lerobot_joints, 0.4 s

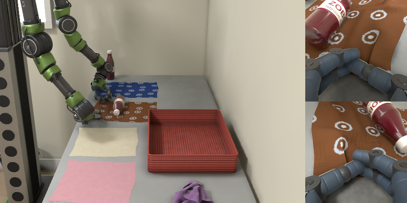R joints 22 -1 45 39 -90 -59, 327 -109 817, 39 82 -42, 90 -25 36, 0, tips 0 2 136, 12 4 142, -12 9 144. L joints 23 3 39 38 -90 -60, 342 123 816, 38 -83 -42, -91 -25 -33, 0, tips 0 -2 137, 12 -4 142, -12 -12 145. Torso joints 840. Base. Camera 603 -1844 1587, 0 93 -37, 100 0 0
{"right_j1.pos": 21.7, "right_j2.pos": -1.3, "right_j3.pos": 45.5, "right_j4.pos": 38.9, "right_j5.pos": -89.5, "right_j6.pos": -58.8, "right_grip.pos": 0, "right_thumb_x.pos": 0.0, "right_thumb_y.pos": 2.0, "right_thumb_z.pos": 136.4, "right_index_x.pos": 11.5, "right_index_y.pos": 4.2, "right_index_z.pos": 141.8, "right_middle_x.pos": -11.5, "right_middle_y.pos": 9.0, "right_middle_z.pos": 143.7, "left_j1.pos": 23.4, "left_j2.pos": 3.2, "left_j3.pos": 39.4, "left_j4.pos": 37.6, "left_j5.pos": -90.4, "left_j6.pos": -59.8, "left_grip.pos": 0, "left_thumb_x.pos": 0.0, "left_thumb_y.pos": -2.2, "left_thumb_z.pos": 136.5, "left_index_x.pos": 11.5, "left_index_y.pos": -4.0, "left_index_z.pos": 142.1, "left_middle_x.pos": -11.5, "left_middle_y.pos": -11.9, "left_middle_z.pos": 144.6, "t1.pos": 840.4, "forward.pos": 0.0, "left.pos": 0.0, "turn_left.pos": 0.0}

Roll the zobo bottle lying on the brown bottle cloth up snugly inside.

{"right_j1.pos": 20.4, "right_j2.pos": -4.6, "right_j3.pos": 51.9, "right_j4.pos": 38.4, "right_j5.pos": -88.0, "right_j6.pos": -55.4, "right_grip.pos": 0, "right_thumb_x.pos": 0.0, "right_thumb_y.pos": 11.2, "right_thumb_z.pos": 132.8, "right_index_x.pos": 11.5, "right_index_y.pos": -8.0, "right_index_z.pos": 137.1, "right_middle_x.pos": -11.5, "right_middle_y.pos": -7.1, "right_middle_z.pos": 136.9, "left_j1.pos": 22.2, "left_j2.pos": -1.5, "left_j3.pos": 48.4, "left_j4.pos": 37.1, "left_j5.pos": -88.7, "left_j6.pos": -56.7, "left_grip.pos": 0, "left_thumb_x.pos": 0.0, "left_thumb_y.pos": -11.8, "left_thumb_z.pos": 132.1, "left_index_x.pos": 11.5, "left_index_y.pos": 9.3, "left_index_z.pos": 136.5, "left_middle_x.pos": -11.5, "left_middle_y.pos": 7.6, "left_middle_z.pos": 136.4, "t1.pos": 839.6, "forward.pos": -0.1, "left.pos": 0.0, "turn_left.pos": 0.0}
